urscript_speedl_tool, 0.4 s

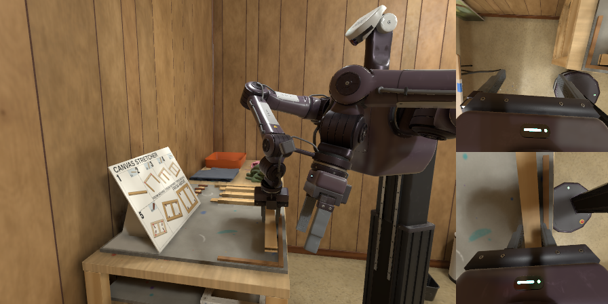R 148 378 836, 5 95 30, 99 0 -14, 35. L 148 232 446, -32 94 -13, 16 19 97, 110. Base. Camera 444, 0 17 99, 100 0 0

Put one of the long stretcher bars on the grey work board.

speedl(in_tool([-0.014, 0.004, 0.042, -0.01, -0.01, 0.09]), a=5) # right
rq_move(254) # right
speedl(in_tool([0.000, 0.000, 0.000, 0.00, 0.00, 0.00]), a=5) # left
rq_move(0) # left
set_base([0.000, 0.000, 0.000])
